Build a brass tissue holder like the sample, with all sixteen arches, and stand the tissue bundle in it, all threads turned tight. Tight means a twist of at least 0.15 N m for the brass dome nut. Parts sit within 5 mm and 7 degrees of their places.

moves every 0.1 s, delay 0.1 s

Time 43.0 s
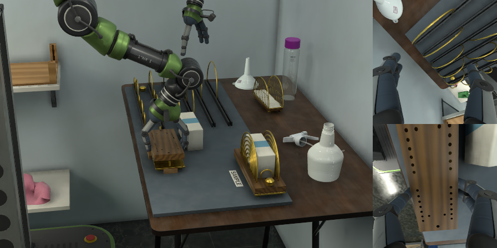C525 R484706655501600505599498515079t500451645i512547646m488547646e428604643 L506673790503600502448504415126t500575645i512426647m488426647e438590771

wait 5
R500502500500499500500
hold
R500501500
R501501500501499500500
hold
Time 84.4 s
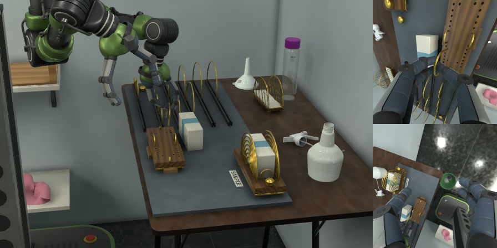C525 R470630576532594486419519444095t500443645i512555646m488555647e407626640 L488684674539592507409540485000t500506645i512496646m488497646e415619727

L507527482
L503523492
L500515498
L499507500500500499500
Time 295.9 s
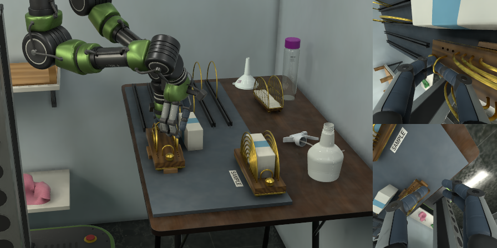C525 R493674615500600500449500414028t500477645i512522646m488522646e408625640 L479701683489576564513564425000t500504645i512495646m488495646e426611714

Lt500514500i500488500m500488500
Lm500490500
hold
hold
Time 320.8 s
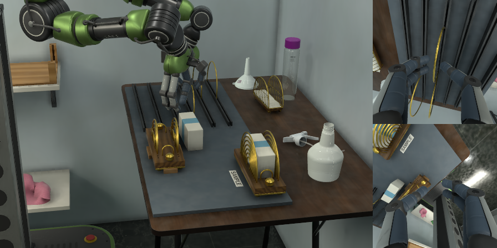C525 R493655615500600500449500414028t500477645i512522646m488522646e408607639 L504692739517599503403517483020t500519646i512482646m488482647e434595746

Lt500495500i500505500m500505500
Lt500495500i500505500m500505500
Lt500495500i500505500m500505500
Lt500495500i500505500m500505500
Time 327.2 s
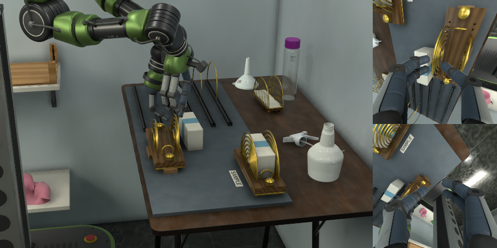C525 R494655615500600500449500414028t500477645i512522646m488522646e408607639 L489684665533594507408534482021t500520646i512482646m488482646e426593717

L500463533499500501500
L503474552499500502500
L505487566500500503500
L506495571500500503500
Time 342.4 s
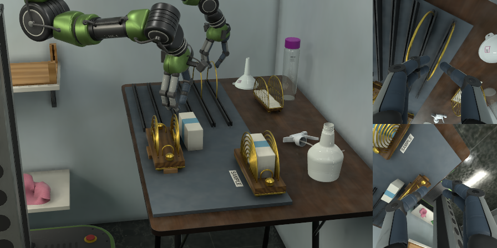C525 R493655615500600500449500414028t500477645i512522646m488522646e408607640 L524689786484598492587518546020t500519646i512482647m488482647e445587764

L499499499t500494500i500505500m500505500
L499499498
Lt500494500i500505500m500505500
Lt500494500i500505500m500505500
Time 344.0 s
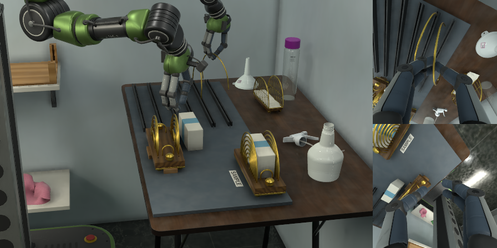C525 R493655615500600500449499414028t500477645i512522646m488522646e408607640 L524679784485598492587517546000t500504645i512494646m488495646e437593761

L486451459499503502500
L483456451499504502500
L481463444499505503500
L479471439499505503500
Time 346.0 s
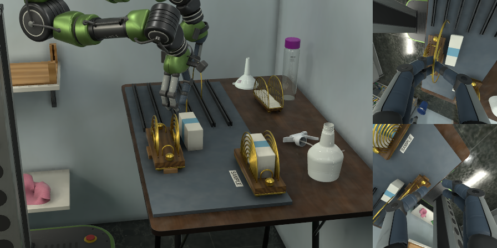C525 R493655615500600500449500414028t500477645i512522646m488522646e408607639 L494657684469595494592531521000t500504645i512494646m488494646e421599729

L484533456499503502500
L488540467
L492541480
L495539490499501500500
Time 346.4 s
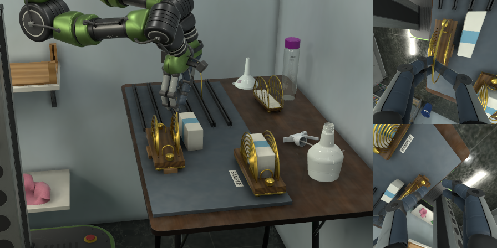C525 R493655615500600500449500414028t500477645i512522646m488522646e408607639 L489666668466594495592534518000t500504645i512494646m488494646e424595721

L497530496
L498520499
hold
L499504501
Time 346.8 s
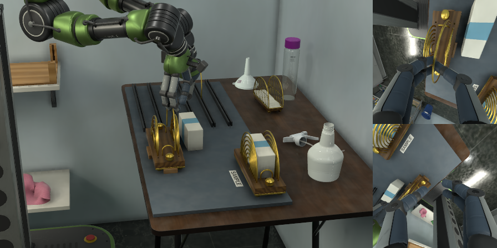C525 R494655615500600500449500414028t500477645i512522646m488522646e408607639 L489677665466594494592535517000t500504645i512494646m488494646e427593717

L499501501
hold
hold
hold
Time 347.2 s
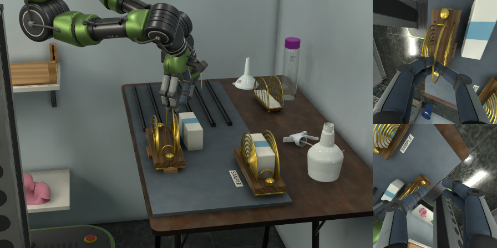C525 R493655615500600500449500414028t500477645i512522646m488522646e408607639 L488679665466594494592534517000t500504645i512494646m488494646e427593717

hold
hold
L499499502
hold
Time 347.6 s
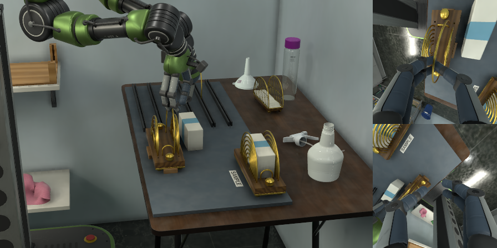C525 R493655615500600500449500414028t500477645i512522646m488522646e408607639 L488679665466594494592534517000t500504645i512494646m488494646e427593717

hold
hold
L500500501
L502500502
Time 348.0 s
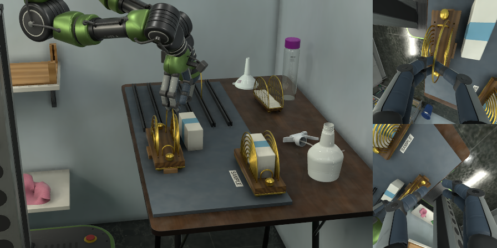C525 R493655615500600500449500414028t500477645i512522646m488522646e408607639 L488679665466594494592534517000t500504645i512494646m488494646e427593717

L503501502
L504501502
L504501501500499500500
L504501501
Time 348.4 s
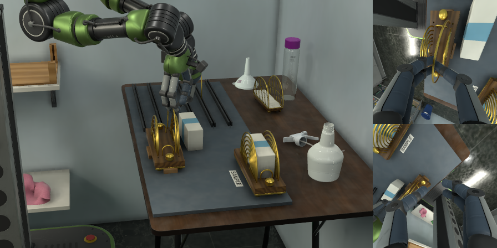C525 R493655615500600500449500414028t500477645i512522646m488522646e408607639 L489679665466594494592534517000t500504645i512494646m488494646e428592717

L502503502
L500505502
L499507501
L499508501
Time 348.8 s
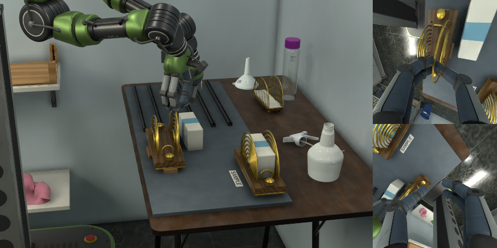C525 R494655615500600500449500414028t500477645i512522646m488522646e408607639 L491680666466594494592534518000t500504645i512494646m488494646e430591716

hold
hold
hold
hold
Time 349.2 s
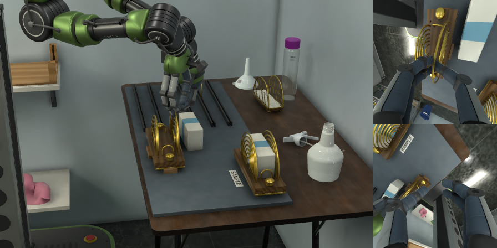C525 R493655615500600500449500414028t500477645i512522646m488522646e408607639 L491683666466594494592534518000t500504645i512494646m488494646e431590716

hold
Lt500501500i500500499m500500499
Lt500508500i500494500m500494500
Lt500514500i500488500m500488500
Lt500514501i500488501m500488501
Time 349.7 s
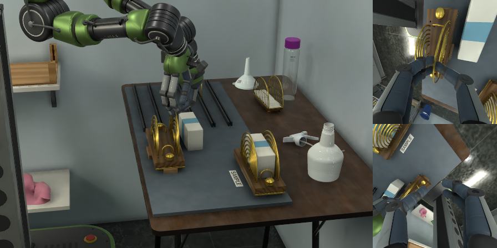C525 R493655615500600500449500414028t500477645i512522646m488522646e408607639 L491683666466594494592534518000t500508645i512492646m488492646e431590716

Lt500512501
Lt500505500
hold
hold
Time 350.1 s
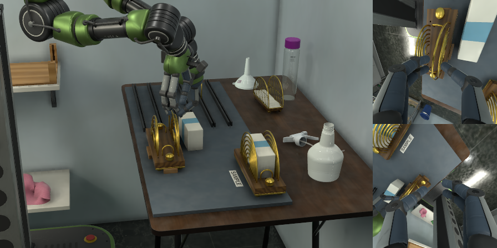C525 R493655615500600500449500414028t500477645i512522646m488522646e408607639 L491683666466594494592534518022t500520645i512482647m488482647e431590716

hold
L502491501i500501500m500501500
L505481502t500497499i500504499m500504499
L505466505500498500500t500499501i500501500m500501500
L504458511500493500500t500499501m500499500
L505462528500480500500
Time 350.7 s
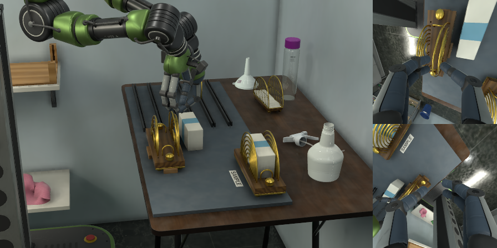C525 R494655615500600500449500414028t500477645i512522646m488522646e408607639 L492678666466594494592534518018t500519645i512484646m488484646e430591717

L506473546500467500500i500499500m500499500
L508486560500457500500
L509495567500452500500
L509500568500450500500
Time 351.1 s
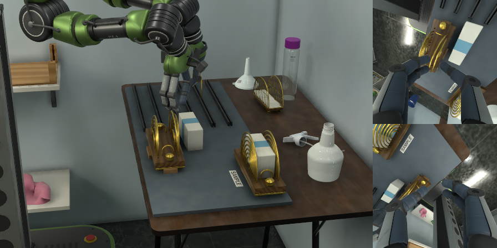C525 R493655615500600500449500414028t500477645i512522646m488522646e408607639 L494668677470594484583534544020t500519646i512483647m488482647e424597726

L509502568501450500500
L509502567501450500500
L509502566501451500500
L509502566500451500500
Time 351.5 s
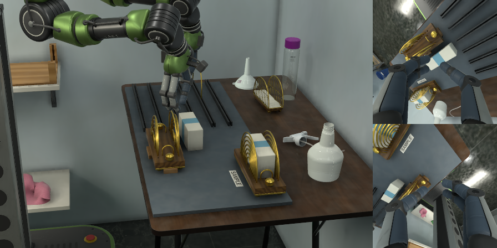C525 R493655615500600500449500414028t500477645i512522646m488522646e408607639 L497668699483594470547534582020t500519646i512482646m488482647e419601735

L509502566500451500500
L509502567500450500500
L509503566501450501500
L509503566501450500500
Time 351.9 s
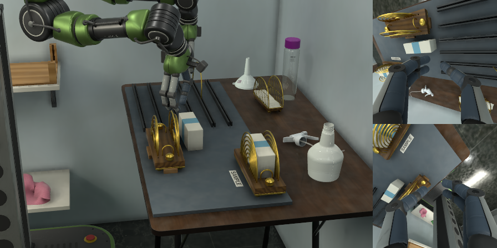C525 R493655615500600500449500414028t500477645i512522646m488522646e408607639 L501669720502594465496535594020t500519646i512482646m488482647e416603742

L509503565501451500500
L509502565500451500500
L509502565500451500500
L509502565500450500500
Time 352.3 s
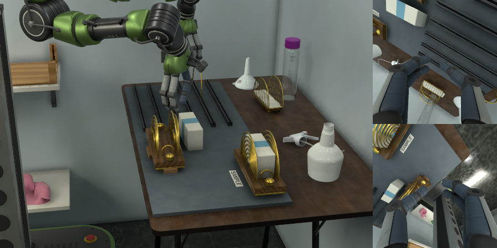C525 R493655615500600500449500414028t500477645i512522646m488522646e408607639 L504670742519594472447534577020t500519646i512482646m488482647e416603748

L509502564501450500500
L510502564501450500500
L510503564501450501500
L510509563500451501500
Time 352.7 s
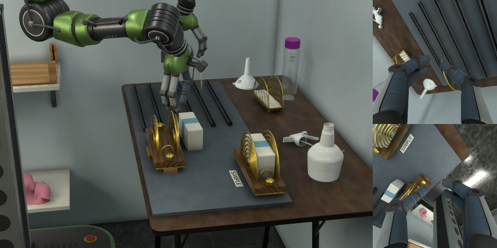C525 R493655615500600500449500414028t500477645i512522646m488522646e408607639 L507671763532594486414534537020t500519646i512482646m488482647e419602753

L509516559500455500500
L506529542500467500500
L503540524500481500500
L500542509
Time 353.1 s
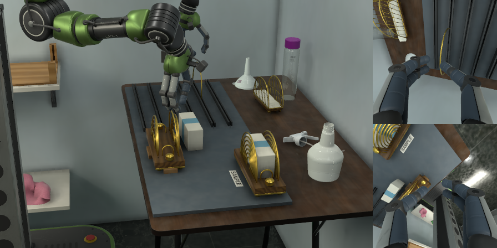C525 R493655615500600500449500414028t500477645i512522646m488522646e408607639 L510676782534594503406534491020t500519646i512482646m488482647e426598759

L499535503
L498522500
L499511500
hold
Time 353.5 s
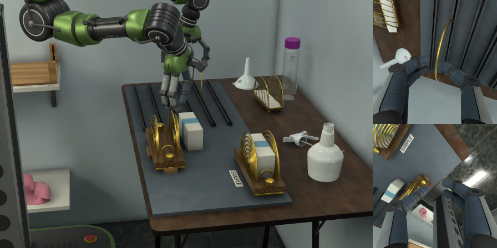C525 R493655615500600500449500414028t500477645i512522646m488522646e408607639 L510688785533594505407534484020t500519646i512482646m488482647e432596762

L499500500
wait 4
L499499499
hold
hold
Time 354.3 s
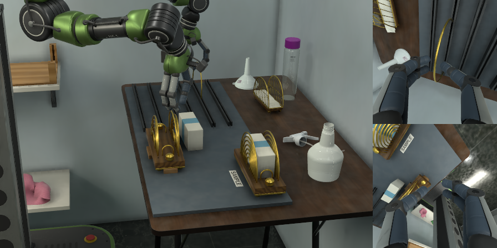C525 R493655615500600500449500414028t500477645i512522646m488522646e408607639 L510689785533594505407534484020t500519646i512482646m488482647e432595762

L499500498t500494500i500505500m500505500
L500500497
Lt500494500i500505500m500505500
Lt500494500i500505500m500505500
Lt500494500i500505500m500505500
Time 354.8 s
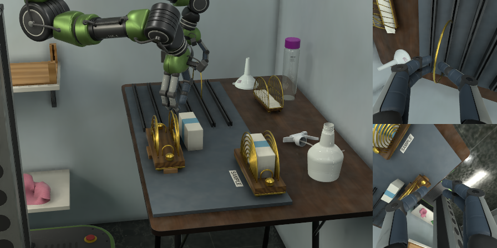C525 R493655615500600500449500414028t500477645i512522646m488522646e408607639 L510689784533594505407534484010t500514646i512487647m488486647e432595761

Lt500494500i500505500m500505500
Lt500495500i500505500m500505500
L499498500i500505500m500505500
L499496500t500496498i500502499m500503499
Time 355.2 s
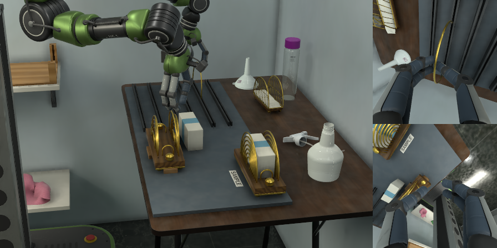C525 R493655615500600500449500414028t500477645i512522646m488522646e408607639 L511689784533594505407534484000t500507646i512492647m488492647e432595761

L499491500t500496498i500502499
L498483498t500495498i500502499m500502499
L497474495
L495466488
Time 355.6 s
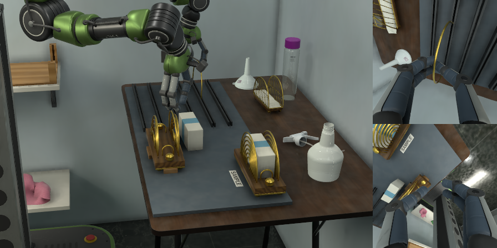C525 R493655616500600500449499414028t500477645i512522646m488522646e408607639 L511687784533594505407534484000t500505645i512494646m488494646e431596761

L492462479
L489461467
L486463456
L482468445500500498500
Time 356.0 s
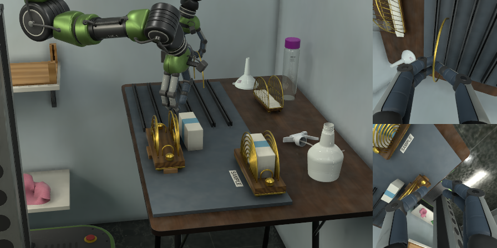C525 R493655615500600499449499414028t500477645i512522646m488522646e408607639 L509676778533594505407534484000t500504645i512494646m488494646e424600757

L479474438500500497500t500499499
L477478433500499495500
L477481432499499493500t500498499
L477482431498499493500
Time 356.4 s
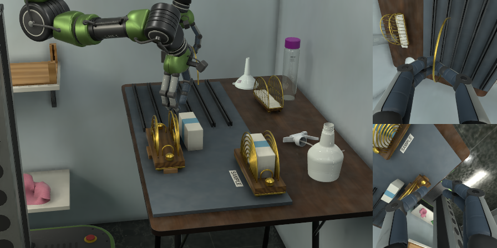C525 R493655615500600500449499414028t500477645i512522646m488522646e408607639 L504666759536593506408536484000t500504645i512494646m488494646e414604751

L477483431497499493500m500502499
L477482431497499494500
L477483431496499496500
L477483431496499497500
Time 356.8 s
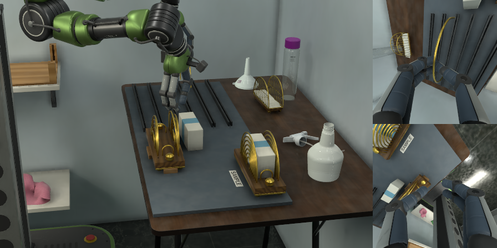C525 R493655615500600500449500414028t500477645i512522646m488522646e408607639 L497661736543590506412543482000t500504645i512495646m488495646e403606747

L477483431496499498500
L477484431496500500500
L478485431496500501500
L478489431498500503500
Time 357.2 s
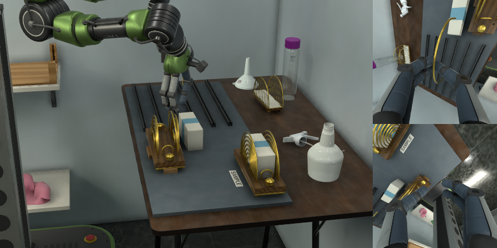C525 R493655615500600500449500414028t500477645i512522646m488522646e408607639 L491655713546589503413545479000t500504645i512495646m488495646e400606745

L478494431500501505500
L479503431503502508500
L480512433505503510500
L480523436505503509500
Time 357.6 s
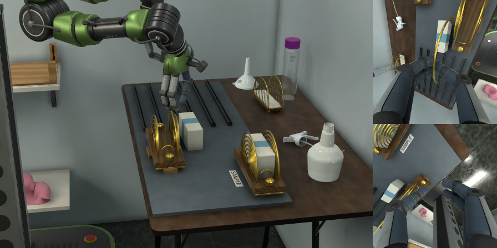C525 R493655615500600499449499414028t500477645i512522646m488522646e408607639 L485653691541591503411541480000t500504645i512495646m488495646e405605739

L481532441503502506500t500496498
L483540451
L486544461t500496499
L489543473
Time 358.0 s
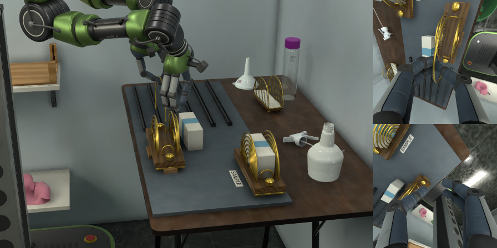C525 R494655615500600500449500414028t500477645i512522646m488522646e408607639 L479663670534594506408535484000t500504645i512494646m488495646e412601728

L492539483
L496529491
L498521497
hold
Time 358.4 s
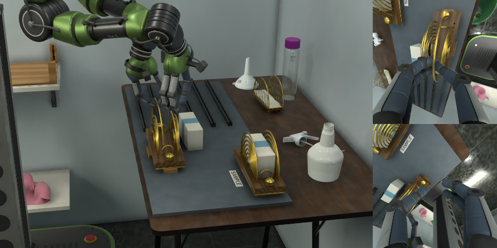C525 R493655615500600500449500414028t500477645i512522646m488522646e408607639 L477676663534594506407534484000t500504645i512494646m488494646e415599722

Lt500499499
Lt500497498
L498500501t500499499
hold
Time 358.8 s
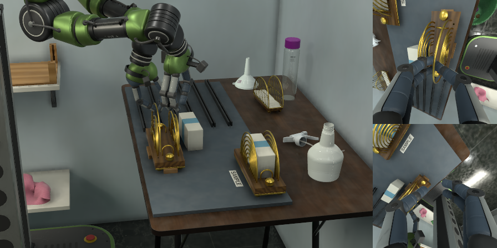C525 R494655615500600500449500414028t500477645i512522646m488522646e408607639 L477679662534594506407534484000t500504645i512494646m488494646e415599722

Lt500498499
hold
hold
hold
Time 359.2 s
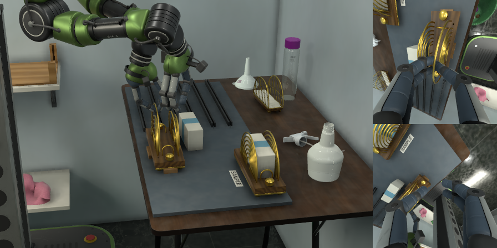C525 R493655615500600500449500414028t500477645i512522646m488522646e408607639 L477679662534594506407534484000t500504645i512494646m488495646e415599722

hold
hold
L499499502
hold
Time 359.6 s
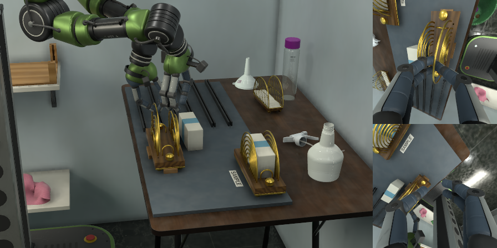C525 R493655615500600500449500414028t500477645i512522646m488522646e408607639 L477679662534594506407534484000t500504645i512494646m488495646e415599722

hold
hold
L499500499502500501500
L498500498504500501500
